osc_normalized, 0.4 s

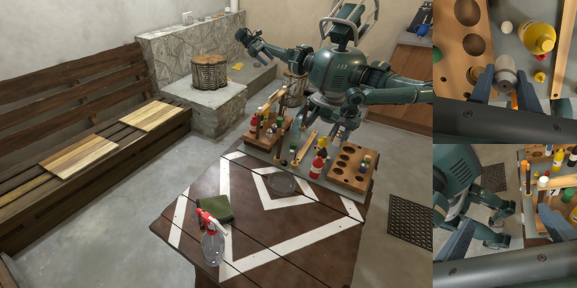R 325 -257 341, -25 79 -56, 95 30 0, 92. L 415 241 123, 0 0 -100, -12 -99 0, 31. Base. Camera 1406 485 784, -52 -58 -63, -73 68 -3

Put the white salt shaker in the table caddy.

[0.000, 0.000, 0.000, 0.000, 0.000, 0.000, -0.68, 0.336, 0.429, 0.000, 0.004, 0.004, 0.393, 0.54, 0.000, 0.000, 0.000]
